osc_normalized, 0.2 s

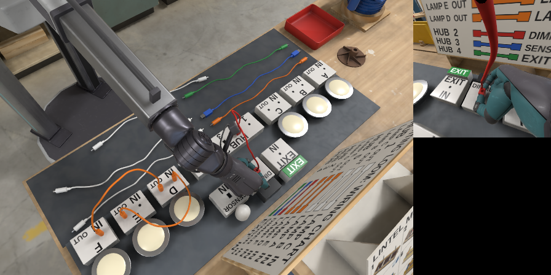R 899 -141 49, 14 62 -77, 92 -38 -14, 0, tips 18 35 104, 20 59 103, 7 33 75, -8 29 68, -17 31 59. Base. Camera 915 -472 769, -22 44 -87, 88 47 1

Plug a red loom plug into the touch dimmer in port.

[0.000, 0.004, -0.015, 0.000, 0.000, 0.000, 1.00, 0.000, 0.000, 0.000, 0.000, 0.000, 0.000, 0.000, -0.005, -0.019, 0.001, 0.001, -0.017, -0.001, 0.000, -0.009, 0.000, 0.000, 0.000]
